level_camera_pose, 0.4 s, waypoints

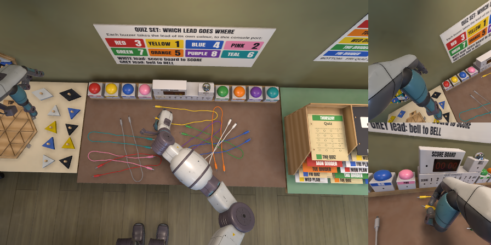R -132 1183 281, -38 90 21, 48 0 88, 0, tips 24 43 133, 27 68 136, 9 54 81. L -487 706 260, 0 100 0, -3 0 -100, 83, tips 21 14 152, 22 -126 154, 8 -54 93. Base. Camera 1236, 1 98 22, 100 -1 0
R467796320462590521548500588000t500500500i500500500m500500500 L378677315500600500497500400083t500500500i500500500m500500500 B500500500

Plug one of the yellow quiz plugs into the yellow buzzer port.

R469792315462590520548501588000t501508497i502493496m500502498 Li500496498m500501500
